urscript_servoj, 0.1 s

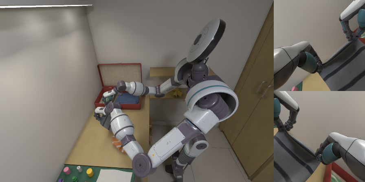R joints 32 31 -17 104 28 -63 12, 760 -240 234, 30 6 -95, 93 20 31, 0, tips 20 49 153, 33 63 155, 7 57 152. L joints 55 25 -58 100 14 -67 49, 760 -37 235, 29 -7 -95, -93 22 -30, 0, tips 21 -48 154, 26 -67 155, 5 -62 155. Torso joints 569. Base. Camera 326 744 1056, 9 -82 -56, -100 -8 -6
servoj([0.5528, 0.5328, -0.3008, 1.8140, 0.4869, -1.0988, 0.2126]) # right
rq_move(255) # right
set_thumb([0.020, 0.049, 0.153]) # right
set_index([0.033, 0.063, 0.155]) # right
set_middle([0.007, 0.057, 0.152]) # right
servoj([0.9572, 0.4290, -1.0132, 1.7443, 0.2499, -1.1670, 0.8580]) # left
rq_move(255) # left
set_thumb([0.021, -0.048, 0.154]) # left
set_index([0.026, -0.067, 0.155]) # left
set_middle([0.005, -0.062, 0.155]) # left
set_torso([0.569])
set_base([0.000, 0.000, 0.0000])

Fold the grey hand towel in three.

servoj([0.5754, 0.5084, -0.3177, 1.7233, 0.4811, -1.0348, 0.1819]) # right
set_thumb([0.025, 0.077, 0.142]) # right
set_index([0.028, 0.042, 0.146]) # right
set_middle([0.007, 0.054, 0.150]) # right
servoj([0.9595, 0.4029, -1.0221, 1.6499, 0.2381, -1.0918, 0.8487]) # left
set_thumb([0.025, -0.077, 0.142]) # left
set_index([0.029, -0.047, 0.146]) # left
set_middle([0.006, -0.053, 0.150]) # left
set_base([0.000, 0.000, -0.0001])
